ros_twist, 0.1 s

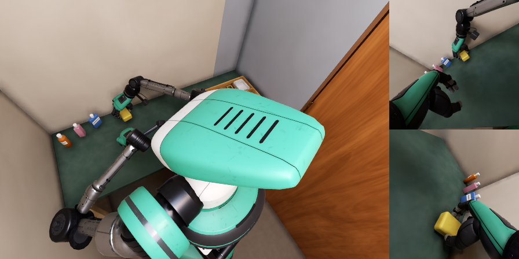R 647 -23 44, 23 -2 -97, 10 100 0, 47, tips 16 16 124, 23 78 125, 6 78 125, -10 40 63, -21 39 57. L 367 67 178, 0 0 -100, -100 0 0, 27, tips 15 -26 124, 24 -68 125, 6 -67 125, -10 -41 66, -21 -40 60. Base. Camera -62 188 940, 35 -40 -85, -70 -71 4

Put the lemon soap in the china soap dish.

right_twist: {linear: {x: -0.074, y: -0.094, z: 0.095}, angular: {x: -0.03, y: -0.03, z: -0.55}}
right_gripper: {position: 0.033}
right_thumb: {thumb_x: 0.000, thumb_y: 0.000, thumb_z: 0.000}
right_index: {index_x: 0.000, index_y: 0.000, index_z: 0.000}
right_middle: {middle_x: 0.000, middle_y: 0.000, middle_z: 0.000}
right_ring: {ring_x: 0.000, ring_y: 0.000, ring_z: 0.000}
right_little: {little_x: 0.002, little_y: 0.005, little_z: -0.011}
left_twist: {linear: {x: 0.000, y: 0.000, z: 0.000}, angular: {x: 0.00, y: 0.00, z: 0.00}}
left_gripper: {position: 0.027}
left_thumb: {thumb_x: 0.000, thumb_y: 0.000, thumb_z: 0.000}
left_index: {index_x: 0.000, index_y: 0.000, index_z: 0.000}
left_middle: {middle_x: 0.000, middle_y: 0.000, middle_z: 0.000}
left_ring: {ring_x: 0.000, ring_y: 0.000, ring_z: 0.000}
left_little: {little_x: 0.000, little_y: 0.000, little_z: 0.000}
cmd_vel: {linear: {x: 0.000, y: 0.000}, angular: {z: 0.00}}
